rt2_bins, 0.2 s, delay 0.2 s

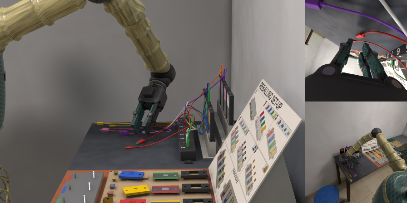R 627 -330 58, -50 -61 -61, 78 -62 -1, 29. Base. Camera 283 -1889 521, 23 94 -23, 97 -24 -3

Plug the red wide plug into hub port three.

0 129 127 119 125 131 117 190 128 128 128
